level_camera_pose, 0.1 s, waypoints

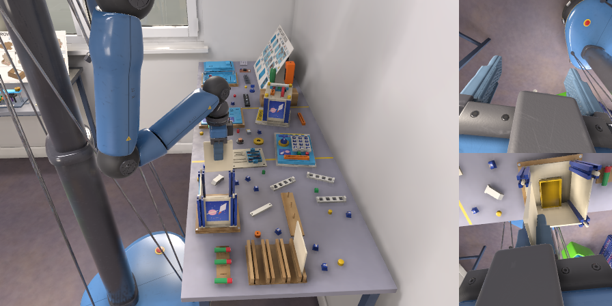R -36 632 829, 0 100 -1, 12 -1 -99, 7. L -499 627 1341, 0 100 0, 41 0 -91, 94. Base. Camera 846, 0 60 80, 100 0 0
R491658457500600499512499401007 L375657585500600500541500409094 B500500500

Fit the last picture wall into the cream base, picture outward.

R489660461500600499505499400000 B500501500
